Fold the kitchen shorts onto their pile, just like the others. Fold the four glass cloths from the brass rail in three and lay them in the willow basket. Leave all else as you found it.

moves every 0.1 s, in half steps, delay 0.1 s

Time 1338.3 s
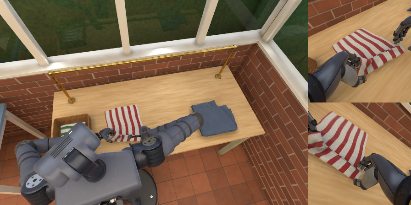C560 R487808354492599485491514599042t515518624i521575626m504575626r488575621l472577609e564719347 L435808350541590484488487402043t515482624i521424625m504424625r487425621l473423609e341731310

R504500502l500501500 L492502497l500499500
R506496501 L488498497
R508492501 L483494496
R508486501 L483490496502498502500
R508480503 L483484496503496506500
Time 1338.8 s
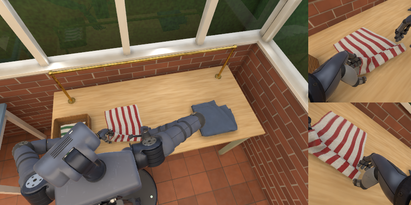C560 R489806354492599485491514599042t515518625i521575626m504575625r488576621l472578609e565717345 L431807349540590485489488401043t515482625i521424625m504424625r487424622l473422609e339730308

R511472505 L479476494505492511500
R511468507 L475468497508490513500e487486495
R507468511502498500500 L480468500508488515500
R500472518506494499500 L487470510508488517500
R492478533508492501500 L493472523506488517500
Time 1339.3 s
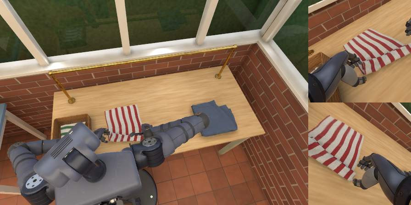C560 R491799357493599487489512599042t515518625i521575626m504575625r488576621l472578609e569711343 L426800350530595494499494400043t515482625i521424625m504424625r487424622l473422609e337728307

R484484550510490501500 L495476539506488517500
R478488565512488501500 L496480549504488518500
R474490570514488500500e483498524 L497484555504488516500e531488541
R474494568512490501500 L496490553506488513500e531490537
R475500561508492501500 L498498547506488513500
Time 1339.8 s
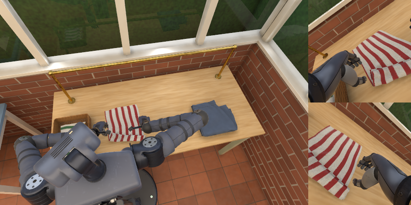C560 R485796373493600497480502598042t515518625i521575626m504575625r488576621l472578609e566711347 L424795363516599501511499401043t515482625i521424625m504424625r487424622l473422609e344726316

R479510557506492501500 L503508544503490512500
R480518555506492501500 L507518543503490510500
R482524549504494502500 L511524539503492508500
R483526540502494502500 L510526533501492506500
R487522530502496500500 L509524523500494504500
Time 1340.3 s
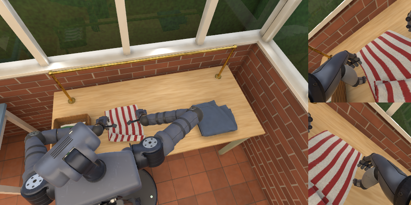C560 R479801388492600500473498596042t515518625i521575626m504575625r488576621l472578609e560714353 L426801375507600504520502402043t515482625i521424625m504424625r487424622l473422609e353729322

R490516519502498500500 L506518515502496502500
R495508509 L503508508502498502500
hold
hold
R500504500 L500504500
